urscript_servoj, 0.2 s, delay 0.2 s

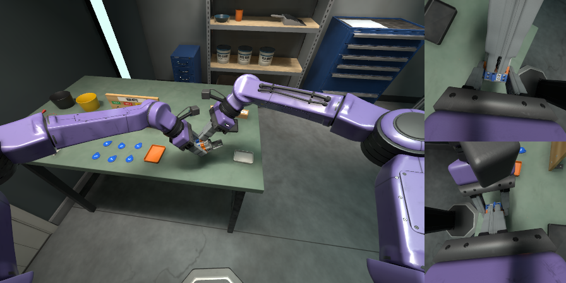R joints 108 27 71 81 -20 -69 140, 545 16 159, -9 62 -78, 99 15 1, 3. L joints 110 37 64 97 114 52 -52, 539 28 108, 9 -58 -81, -99 -15 0, 48. Torso joints 662. Camera 130 -2 578, 68 -2 -73, -3 -100 0
servoj([1.8933, 0.4700, 1.2419, 1.4196, -0.3563, -1.2064, 2.4348]) # right
rq_move(248) # right
servoj([1.9249, 0.6412, 1.1255, 1.6888, 1.9812, 0.9075, -0.9113]) # left
rq_move(125) # left
set_torso([0.662])

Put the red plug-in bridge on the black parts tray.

servoj([1.9147, 0.4741, 1.2739, 1.4079, -0.3382, -1.2605, 2.4747]) # right
rq_move(255) # right
servoj([1.9254, 0.6399, 1.1239, 1.6884, 1.9804, 0.9089, -0.9108]) # left
rq_move(153) # left
